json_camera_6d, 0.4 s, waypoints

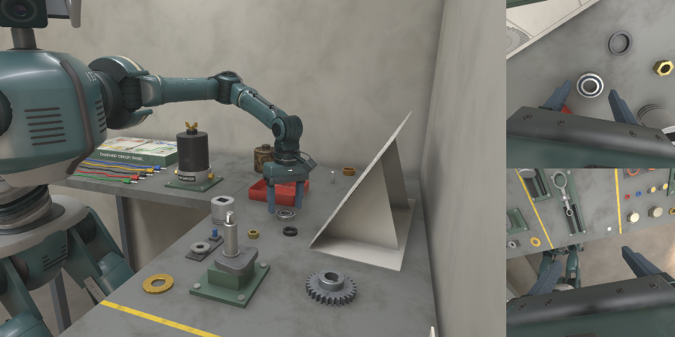R -299 -22 274, 1 96 30, -38 28 -89, 110. L 85 99 937, 0 96 29, -92 11 -37, 69. Base. Camera 406, -1 -96 -29
{"right": {"position": [-0.299, -0.022, 0.274], "rotation": [0.927, 0.105, -0.360, -0.375, 0.276, -0.885], "gripper": 0.110}, "left": {"position": [0.085, 0.099, 0.937], "rotation": [0.390, 0.271, -0.880, -0.921, 0.114, -0.373], "gripper": 0.069}, "base": [0.000, 0.000, 0.000]}

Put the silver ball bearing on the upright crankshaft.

{"right": {"position": [-0.299, -0.022, 0.274], "rotation": [0.927, 0.106, -0.360, -0.375, 0.276, -0.885], "gripper": 0.110}, "left": {"position": [0.086, 0.118, 0.941], "rotation": [0.391, 0.272, -0.879, -0.920, 0.113, -0.374], "gripper": 0.070}, "base": [0.000, 0.000, 0.000]}
